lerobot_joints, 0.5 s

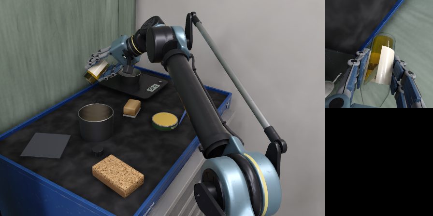R joints 44 55 75 49 63 1, 1132 -610 97, 79 16 -60, 48 45 75, 48. Camera 510 121 515, 38 -77 -51, -88 -48 6
{"j1.pos": 44.1, "j2.pos": 55.3, "j3.pos": 74.7, "j4.pos": 48.7, "j5.pos": 62.8, "j6.pos": 1.5, "grip.pos": 40}

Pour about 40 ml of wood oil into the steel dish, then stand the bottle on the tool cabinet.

{"j1.pos": 46.3, "j2.pos": 54.5, "j3.pos": 79.5, "j4.pos": 56.8, "j5.pos": 61.2, "j6.pos": 11.7, "grip.pos": 30}
